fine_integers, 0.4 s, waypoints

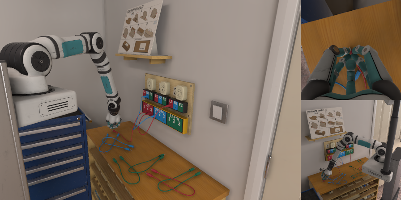R 670 220 43, 29 36 -89, 2 -93 -37, 15, tips 0 -18 147, 18 -6 147, 6 5 146, 12 -17 94, -7 0 146. Camera -250 -697 593, 81 53 -26, 55 -84 2
67030,21955,4297,-27294,522,-4149,1533,0,-1805,14674,1792,-622,14688,584,507,14622,1245,-1716,9356,-659,-10,14591

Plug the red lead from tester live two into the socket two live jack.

66930,21854,4276,-27310,532,-4117,1440,0,-1802,14674,1761,-601,14672,430,623,14642,1244,-1719,9373,-772,-274,14690
